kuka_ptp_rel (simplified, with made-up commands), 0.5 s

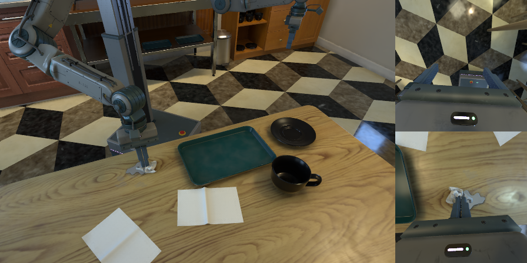R joints -10 50 87 40 -69 46, 429 -616 772, 16 -17 -97, -71 -71 0, 2. L joints 43 0 60 0 -103 0, 724 239 895, 0 0 -100, 0 -100 0, 110. Torso joints 828. Camera 789 -983 1330, -32 68 -67, 91 41 -2

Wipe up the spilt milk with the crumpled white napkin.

R: PTP_REL {A1 0.31, A2 -0.28, A3 -0.05, A4 -0.26, A5 -0.25, A6 -0.08}
R: GRIP(0.6)
